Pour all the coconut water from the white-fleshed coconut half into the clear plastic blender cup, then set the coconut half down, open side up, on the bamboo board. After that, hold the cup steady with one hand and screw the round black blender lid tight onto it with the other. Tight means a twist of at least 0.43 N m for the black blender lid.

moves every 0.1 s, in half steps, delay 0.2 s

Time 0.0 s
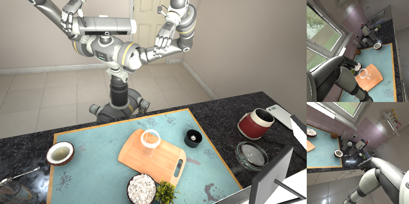C544 R420570435500600500457500410080t513490603i518589604m503590605r489590602l476588586e357552476 L518571407500600500543500591081t513510603i518411604m503410605r489410602l476412586e560584470

hold
R498508495 L498508495
R496526490503500499500e491522481 L496524490503500499500e495520487
R495542487e488538467 L495540487e489540480
R496546490503500499500e491542466 L496546490503500499500e488554482
R501534503500500500500e498534475 L501534503500500500500e487554490
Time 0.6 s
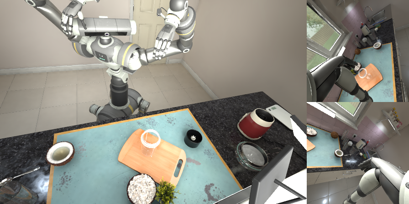C544 R419576433500600501457501410080t513490603i518589604m503590605r489590602l476588586e355557472 L517576405501600501543499591081t513510603i518411604m503410605r489410602l476412586e559589468

R509514519497500503500e503522484 L507516518497500501500e490542498
R509500519e505506493 L508502521496500500500
R503496508e504498500 L503498508497500501500
R499500502500500500500
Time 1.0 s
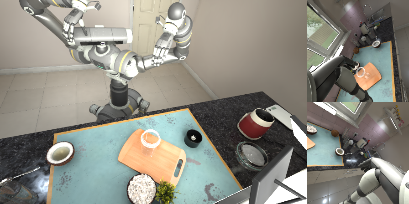C544 R420580435499600500457500410080t513490603i518589604m503590605r489590602l476588586e355562468 L518581407500600500543500591081t513510603i518411604m503410605r489410602l476412586e557598467

hold
hold
L500500500t500501500i500499500
Lt500505498i500494497m500497498r500499499
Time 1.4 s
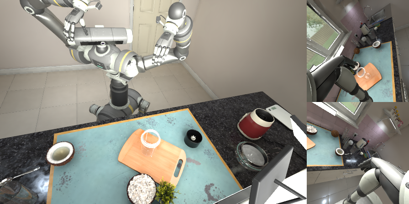C544 R420580435499600500457500410080t513490603i518589604m503590605r489590602l476588586e355562469 L518581407500600500542500591081t513510603i518411604m503410605r489410602l476412586e557598467

L500500500t498512493i500487493m500490494r500493497l500497498
Lt499517490i500482489m500486492r500486492l499491493
Lt500515488i500484488m500486490r500484489l499488490
Lt501509492i500488491m500491493r500489492l498487488
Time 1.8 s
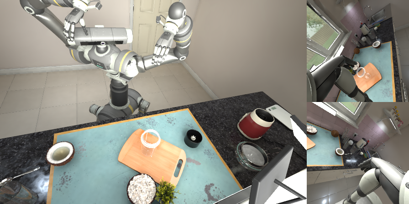C544 R420580435499600500457500410080t513490603i518589604m503590605r489590602l476588586e355562469 L518581407500600500542500591081t511521598i518402600m503402600r489403599l476409584e557598467

Lm500492493r500494495
Lt501502498i500497496m500495496r500495496
Ll499496496
L501506494500496500500t500498502i500509506m500504504r500505504l502504504
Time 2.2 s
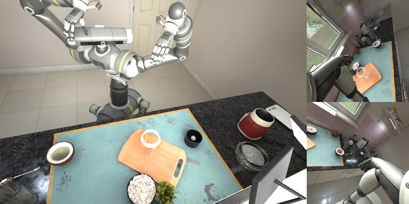C544 R420580435499600500457500410080t513490603i518589604m503590605r489590602l476588586e355562469 L518581407500600500543500591081t512530590i518390591m503391592r489392591l475397573e557598467

L500518480500490500500t500494506i500512509m500508507r500510507l502507508
L501532461500482500500t500490508i500512509m500511509r500512509l501505505
L500548444500476500500t500490507i500504503m500506504r500505504l500504504
L500558433500470500500t500492505i500503502m500505504r500504503l500503502
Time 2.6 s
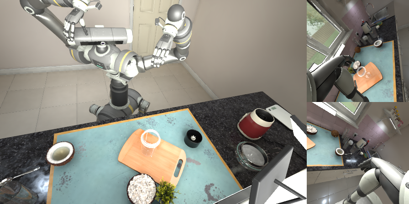C544 R420580435499600500457500410080t513490603i518589604m503590605r489590602l476588586e355562469 L518585402500600500536500593081t513526595i518401598m503397597r489399595l476403578e558599466

L501564426500466500500t500498501i500503501m500501500
L500566424500464500500t500495502i500509504m500506502l500501501
L501568422500462500500t500504497i500501500m500502501
L501568422500462500500t500501499i500498499
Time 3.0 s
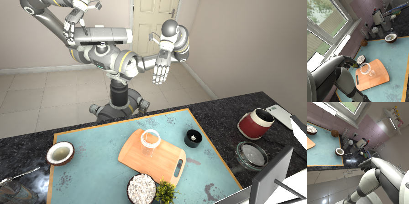C544 R420580435499600500457500410080t513490603i518589604m503590605r489590602l476588586e355562469 L517598387500600501512500599081t513518599i518406601m503402600r489402598l476405581e558599463

L501568422498464499500t500497501i500499500
L501566422498464499500t500483506i500508503m500504501
L501566422500464500500t500500501i500499499m500501500
L501568422500464500500t500504499i500496498
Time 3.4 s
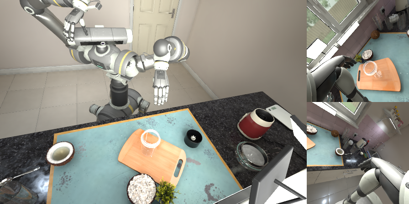C544 R420580435499600500457500410080t513490603i518589604m503590605r489590602l476588586e355562469 L517611372500600500487500599081t513517599i518406601m503403601r489403598l476405581e557595458

L501568422500464500500i500494498m500498500
L501564426498464499500
L501560431498466499500e478492430
L501552442500472500500e479494437
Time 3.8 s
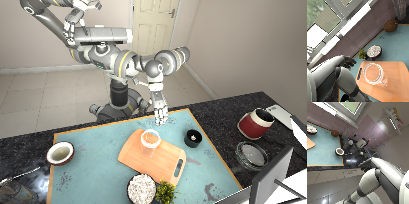C544 R420580435499600500457500410080t513490603i518589604m503590605r489590602l476588586e355562469 L517627353500600501458499591081t513517600i518404600m503403601r489403598l476405581e552591440

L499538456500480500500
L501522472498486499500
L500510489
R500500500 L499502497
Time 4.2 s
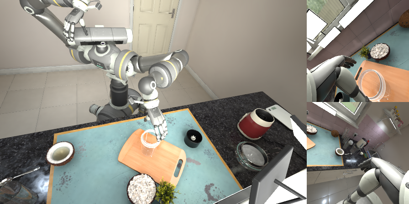C544 R420580435499600500457500410080t513490603i518589604m503590605r489590602l476588586e355561469 L517636343500600501443499582081t513518600i518404600m503403602r489403598l476405581e548590429

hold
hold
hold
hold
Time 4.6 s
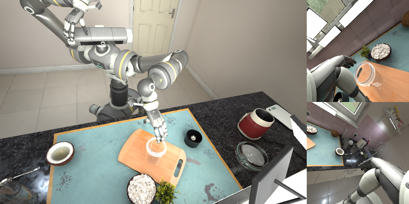C544 R420580435499600500457500410080t513490603i518589604m503590605r489590602l476588586e355561469 L517636343500600500443500582081t513518600i518404600m503403602r489403598l476405581e548590429

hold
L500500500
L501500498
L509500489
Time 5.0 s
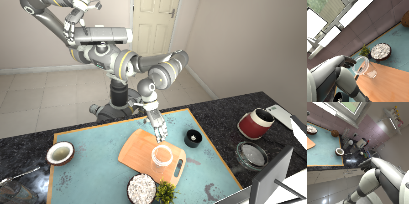C544 R420580435499600500457500410080t513490603i518589604m503590605r489590602l476588586e355561469 L517636343500600500443500582081t513518600i518404600m503403602r489403598l476405581e548590429

L520502474
L532504455
L540504441
L545504436
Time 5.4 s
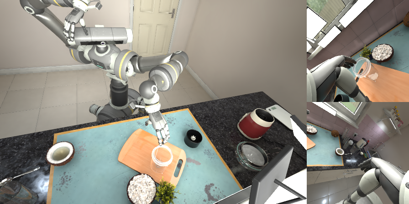C544 R420580435499600500457500410080t513490603i518589604m503590605r489590602l476588586e355561469 L521636337500600501443500582081t513518600i518404600m503403602r489403598l476405581e547592426

L544504438
L537504448
L526502463
L515500480
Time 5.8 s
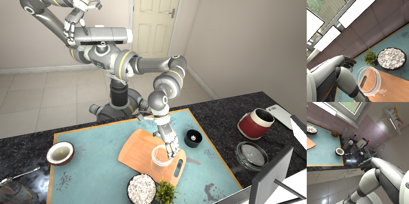C544 R420580435499600500457500410080t513490603i518589604m503590605r489590602l476588586e355561469 L530637324500600501443499582081t513518600i518404600m503403602r489403598l476405581e544594418

hold
L501500498
hold
hold
L496512505
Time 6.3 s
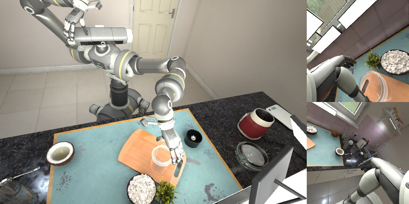C544 R420580435499600500457500410080t513490603i518589604m503590605r489590602l476588586e355561469 L532637322500600501443500582081t513518600i518404600m503403602r489403598l476405581e543594417

L494528508
L497542507
L498548506
L497544503
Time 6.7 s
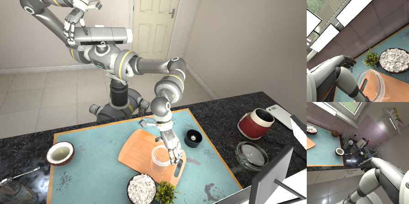C544 R420580435499600500457500410080t513490603i518589604m503590605r489590602l476588586e355561469 L531643323500600501443500582081t513518600i518404600m503403602r489403598l476405581e545596417

L499534502
L500518500
hold
hold
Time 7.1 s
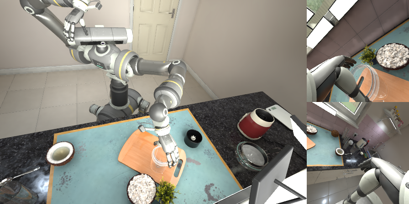C544 R420580435499600500457500410080t513490603i518589604m503590605r489590602l476588586e355561469 L531650323500600500443500582081t513518600i518404600m503403602r489403598l476405581e546599417

L500500500t500497501i500502501m500502501r500502501l500505504
Lt500494503i500506503m500505502r500506503l500509506
Lt500491504i500509504m500508503r500509504l500510507
Lt500489504i500510504m500510503r500510503l500510505
Lt500489503i500511503m500511502r500511501
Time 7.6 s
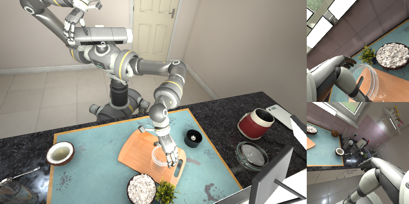C544 R420580435499600500457500410080t513490603i518589604m503590605r489590602l476588586e355561469 L531650323500600500443500582081t513514601i518407602m503406603r489406600l476412585e546599417

Lt500503499i500508501m500507501r500505500l500502501
Li500501500m500501500r500504500l500499500
Lt500491502i500504501m500501500r500504500
Lt500473503i500513502m500506500
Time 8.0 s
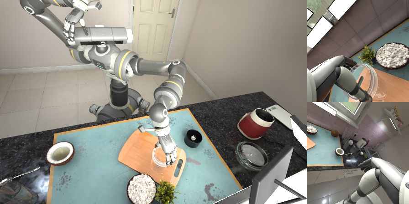C544 R420580435499600500457500410080t513490603i518589604m503590605r489590602l476588586e355561469 L531650323500600500443500582080t513508604i518417605m503416605r490417602l477421590e546599417

Lt501457501i499523501m500512500r500503500l500501500
Li499524501m500513500r500506500
Lt501459500i499528499m500517499r500507501l500502501
Lt501460500l500503502
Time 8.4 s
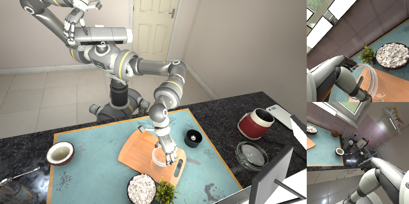C544 R420580435499600500457500410080t513490603i518589604m503590605r489590602l476588586e355561469 L531650323500600500443500582076t513505604i518417605m503416605r489419602l477420590e546599417

Lr501507500
Lt501458500i499525499m501515499r501505500
hold
L492494508
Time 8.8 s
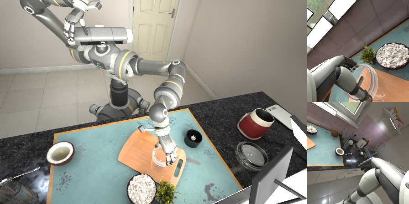C544 R420580435499600500457500410080t513490603i518589604m503590605r489590602l476588586e355561469 L531650323500600500443500582076t513507604i518419605m503418605r489421602l477424591e546599417

L482484516e500486511
L464484533e501482518
L445490546e504482521
L432496558t499458499r501506500e504484521
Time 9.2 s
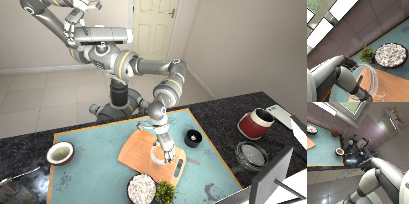C544 R420580435499600500457500410080t513490603i518589604m503590605r489590602l476588586e355562468 L527648327500600500443500582076t513507604i518419605m503418605r489421602l477424591e546597419

L427498564e500478520
L424500566e496478516
L425498564e493478510
L434500557e491480505
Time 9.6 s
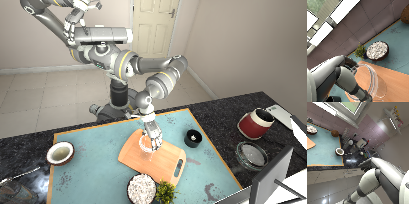C544 R420580435499600500457500410080t513490603i518589604m503590605r489590602l476588586e355562469 L512648341500600500443500582076t513506604i518419605m503418605r489421602l477424591e546593423

L445500546e490480502
R500500500 L462508534
L477516518t499465501i499522500m501513500
L491514507t499486502i500509501m500505500r500502500
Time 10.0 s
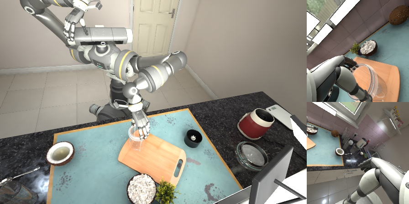C544 R420580435499600500457500410080t513490603i518589604m503590605r489590602l476588586e355562469 L501648351500600500443500582076t513506604i518419605m503418605r489421602l477424591e545590424

Lt500501500i500499500m500499500r500499500
Ll500499500
Lt500500499i500499500m500499500r500499500
Lm500499500r500499500l500498499
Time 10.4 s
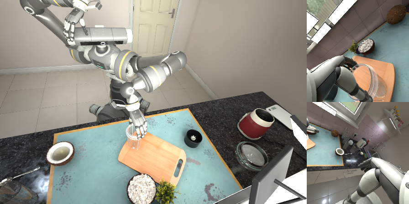C544 R420580435499600500457500410080t513490603i518589604m503590605r489590602l476588586e355562468 L499650352500600500443500582081t513510603i518417605m503416605r489420602l477424591e544589423

Lt500502498i500498500m500498500r500497500l500498499
Lt498506496i500494499m500494499r500493500l500494498
Lt499508496i500491497m500492498r500491500
Lt500506498r501490498l499491496
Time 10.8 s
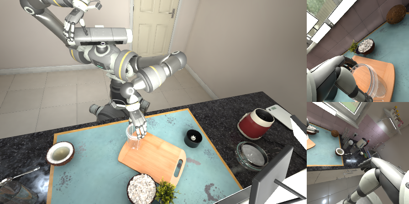C544 R420580435499600500457500410080t513490603i518589604m503590605r489590602l476588586e355562468 L499650352500600500443500582081t513510602i518415605m503414605r489418602l478424591e544589423

Lt501502500l499491495
Ll499490494
Lt500498501l499492495
Lt500498501
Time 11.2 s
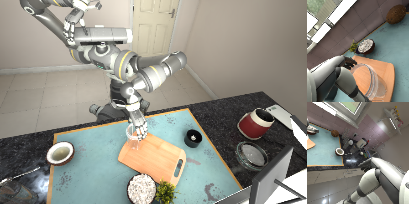C544 R420580435499600500457500410080t513490603i518589604m503590605r489590602l476588586e355562468 L499650352500600501443500582081t513517600i518407602m503407603r490407600l477415587e544589423

Lt500498501
Lt500501500r500501501l500503502
L500484500t500497502i499503502m501504502r500504502l501507504
L498464499t500494503i499506503m501507502r500508502l501509505
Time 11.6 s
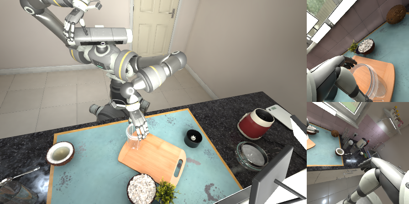C544 R420580435499600500457500410080t513490603i518589604m503590605r489590602l476588586e355562468 L499650352500600500443500582081t513515601i518407602m503407603r490406600l476409583e544589423

L485450494500504504500t500490504i500510503m500510502r500510501l500509505
L467446486503510508500t500489503i500511502m500511501r500511500l500505503
L444460474505516513500t500490501i500510500m500511500r500511500
L422482463506520518500t500492500i500509500m500511500r500511500l500504502
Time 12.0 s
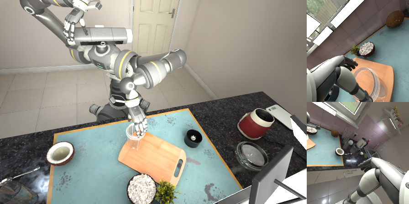C544 R420580435499600500457500410080t513490603i518589604m503590605r489590602l476588586e355562468 L495640351497600501446497584077t513506605i518417605m503417605r490417602l477419589e543586423

L413496459505524519500t500492499i500509500m500511500r500511500l500506502
L411498458505524519500t500491500i500510500m500511500r500510500l500509502
L413502459505524519500t500489500i500506500m500505500r500505500l500507501
L411510458505524519500t500495500i500505500m500504500r500504500l500505500
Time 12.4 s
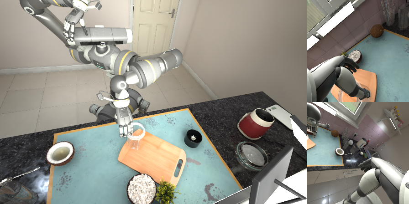C544 R420580435499600500457500410080t513490603i518589604m503590605r489590602l476588586e355562468 L477638343485599508461487591053t513495605i518429605m503431606r490431602l477426592e534583414

L413520459507524520500t500497500i500504500l500504500
L415528459507524520500t500497500l500503500
L417532460505522519500t500493499i500503499m500502499l500502500
L417534460505522519500t500500499i500501500m500501500l499500500
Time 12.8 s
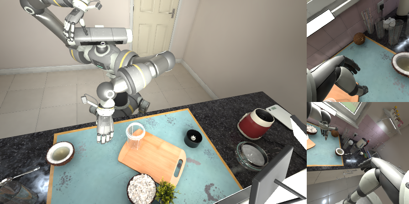C544 R420580435499600500457500410080t513490603i518589604m503590605r489590602l476588586e355562468 L460641336475596515478479595042t513489605i517434605m503435605r490435602l477432592e526583406

L417536460505524519500t500499500l500501500
L415538459505524519500m500499500
L418538458505522519500
L417536460505522519500
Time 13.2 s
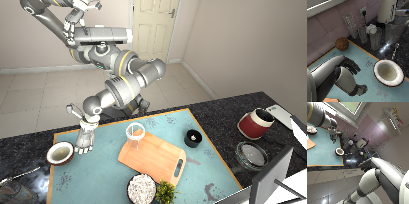C544 R420580435499600500457500410080t513490603i518589604m503590605r489590602l476588586e355562468 L438649327465590526501472596038t513486604i517436605m503436605r490435602l477433592e512591392

L422534463504520517500
L430530466504518517500
L444524474503514514500
L460518481502510510500
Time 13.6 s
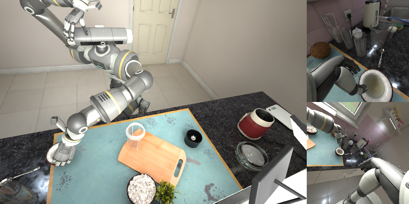C544 R420580435499600500457500410080t513490603i518589604m503590605r489590602l476588586e355562468 L421656319458583536520470593038t513486605i517436605m503435605r490435602l477433592e499602382

L479508489500506504500
L493504497
hold
hold
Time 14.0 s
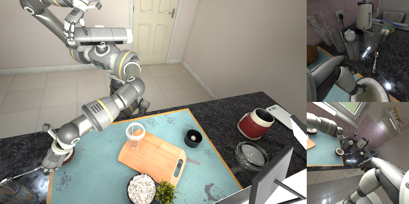C544 R420580435499600500457500410080t513490603i518589604m503590605r489590602l476588586e355562468 L415658317457581539526470592038t513486605i517436605m503435605r490435602l477433592e493606380

L501516498
L501534498
L500550500
L500554500
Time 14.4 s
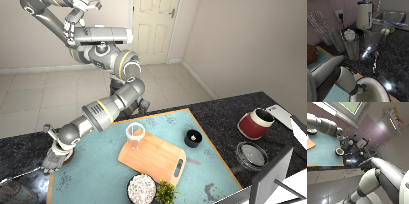C544 R420580435499600500457500410080t513490603i518589604m503590605r489590602l476588586e355562468 L415661317457581539526470592038t513486605i517436605m503435605r490435602l477433592e493607379

L500544500
L500532500
L500516500
hold
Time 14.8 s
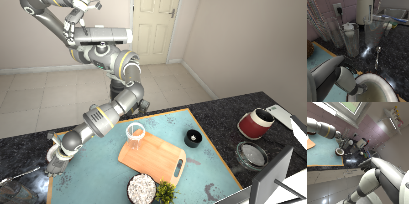C544 R420580435499600500457500410080t513490603i518589604m503590605r489590602l476588586e355562468 L415671317457581539526470592038t513486605i517436605m503435605r490435602l477433592e493612378

hold
Lt500496500i500504500m500503500r500503500l500503500
Lt500495500i500505500m500505500r500505500l500504500
Lt500495500i500505500l500504500
Lt500496500i500505500m500505500r500505500l500504500
Lt500496500i500505500m500505500r500505500l500505500
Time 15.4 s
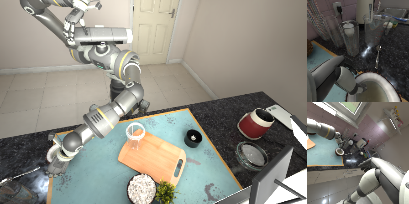C544 R420580435499600500457500410080t513490603i518589604m503590605r489590602l476588586e355562468 L415672317457581539526470592033t513483605i517439605m503438605r490437602l477436592e493612378

Lt500496500i500505500m500505500r500505500l500505500
Lt500496500i500505500m500505500r500505500l500505500
Lt500496500i500505500m500505500r500505500l500505500
Lt500495500i500505500m500505500r500505500l500505500
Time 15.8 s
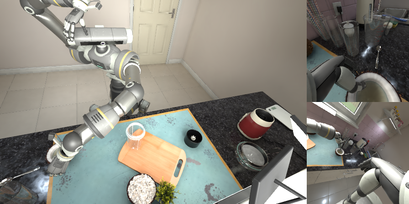C544 R420580435499600500457500410080t513490603i518589604m503590605r489590602l476588586e355562468 L415672317457581539526470592021t513478605i517446605m504444605r490444602l477442592e493612378

Lt500499500i500506500m500505500r500505500l500505500
Li500501500m500505500r500505500l500505500
Lt500490497i500505498m500501499r500505500l500506500
Lt502474490i499511495m500503497
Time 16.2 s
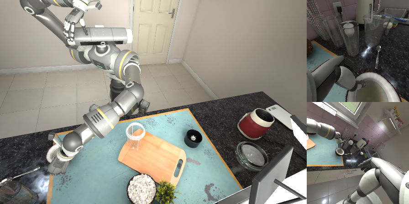C544 R420580435499600500457500410080t513490603i518589604m503590605r489590602l476588586e355562468 L415672317457581539526470592015t513477605i518450606m503449605r490450602l477448592e493612378

Lt504463482i499518492m500507496
Lt505463481i499520491m500510496r500505498
Lt505465482i499522490m501511496r500507497
Lm501511495r501507497
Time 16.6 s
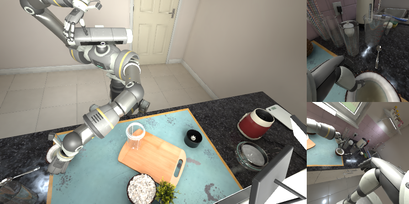C544 R420580435499600500457500410080t513490603i518589604m503590605r489590602l476588586e355562468 L415672317457581539526470592012t513473604i517449606m503449605r490453603l477453592e493612378

hold
Lt504465481i497521490
hold
hold
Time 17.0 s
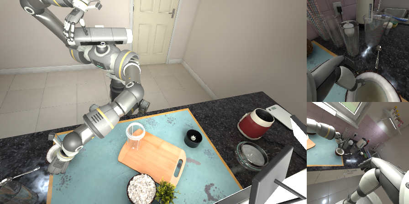C544 R420580435499600500457500410080t513490603i518589604m503590605r489590602l476588586e355562468 L415672317457581538526470592011t514473604i520450606m503450605r490454602l477453592e493612378

hold
hold
hold
hold
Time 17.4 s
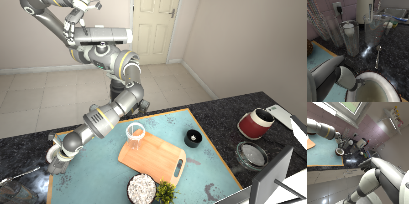C544 R420580435499600500457500410080t513490603i518589604m503590605r489590602l476588586e355562468 L415672317457582538526470592011t514473604i518450606m503450605r490454602l477453592e493612378

hold
hold
hold
hold
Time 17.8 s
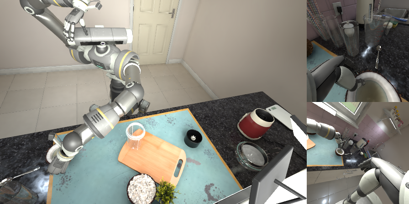C544 R420580435499600500457500410080t513490603i518589604m503590605r489590602l476588586e355562468 L415672317457582538526470592011t514473604i518450606m503450605r490454602l477453592e493612378

L500482500
L506462502
L523444508502498501500
L547436513502494501500
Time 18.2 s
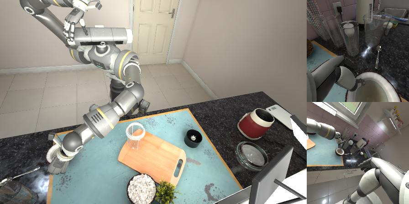C544 R420580435499600500457500410080t513490603i518589604m503590605r489590602l476588586e355562468 L415670316457582538526470592011t514473604i518450606m503449605r490454602l477453592e494611378

L565432517500492500500
L573434518500492500500
L575434519503492499500
L574434521503492499500
